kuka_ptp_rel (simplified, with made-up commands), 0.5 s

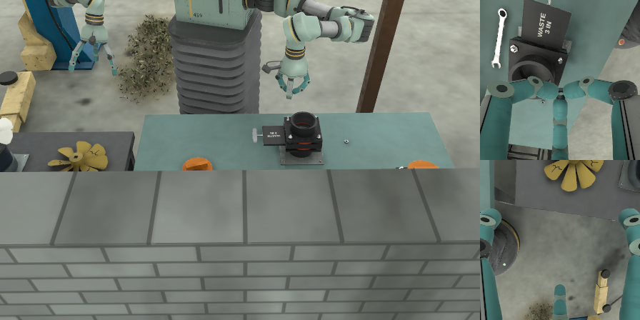R joints 85 65 -66 131 -145 128 -69, 431 -322 1073, 32 -9 -94, -9 -99 7, 142, tips 0 -82 147, 71 41 147, -71 41 147. L joints 89 69 -71 113 -134 135 -124, 409 381 1074, 0 0 -100, -48 -88 0, 9, tips 0 13 132, 10 -5 133, -11 -6 132. Torso joints 396. Base. Camera 1559 534 1979, -66 -19 -73, -27 96 -1

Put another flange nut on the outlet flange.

L: PTP_REL {A1 -11.74, A2 1.21, A3 0.83, A4 1.81, A5 0.63, A6 -12.85, A7 6.60}
L: GRIP(0.0)
